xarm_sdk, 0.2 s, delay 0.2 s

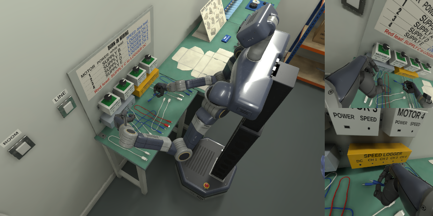R 524 13 64, 32 39 -86, 83 -55 6, 0, tips 18 35 106, 19 55 108, 6 45 63, -10 42 56, -22 42 51. L 473 362 291, 9 -87 -48, -93 -25 26, 10, tips 17 -29 106, 18 -65 108, 6 -43 75, -10 -40 66, -21 -39 60. Base. Camera 17 817 1216, 28 -51 -81, -86 -51 2
right.set_servo_cartesian([523.6, 12.7, 64.2, 176.2, -30.2, 58.6])
right.set_gripper_position(0)
right.move_thumb(17.9, 35.2, 106.0)
right.move_index(18.6, 55.2, 108.1)
right.move_middle(6.4, 45.0, 62.8)
right.move_ring(-10.0, 42.5, 55.9)
right.move_little(-21.9, 41.6, 51.1)
left.set_servo_cartesian([472.7, 361.6, 291.4, 151.5, -56.6, -50.7])
left.set_gripper_position(93)
left.move_thumb(17.1, -28.8, 106.0)
left.move_index(17.6, -65.4, 107.6)
left.move_middle(6.3, -43.2, 74.6)
left.move_ring(-10.0, -40.2, 66.2)
left.move_little(-21.3, -39.0, 59.6)
base.move(0.0, 0.0, 0.0)

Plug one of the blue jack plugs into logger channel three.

right.set_servo_cartesian([522.2, -25.1, 79.7, 180.6, -30.4, 30.1])
right.move_thumb(19.6, 47.7, 99.5)
right.move_index(20.9, 43.8, 100.7)
right.move_middle(6.5, 45.3, 62.4)
right.move_ring(-10.2, 42.5, 55.8)
right.move_little(-21.3, 40.8, 51.4)
left.set_servo_cartesian([472.9, 361.4, 291.4, 151.6, -56.5, -50.8])
left.set_gripper_position(91)
left.move_thumb(17.5, -29.1, 105.4)
left.move_index(16.9, -65.3, 107.9)
left.move_middle(6.2, -43.1, 74.2)
left.move_ring(-10.1, -40.6, 65.8)
left.move_little(-20.5, -39.0, 59.7)
base.move(-0.1, -0.1, 0.0)
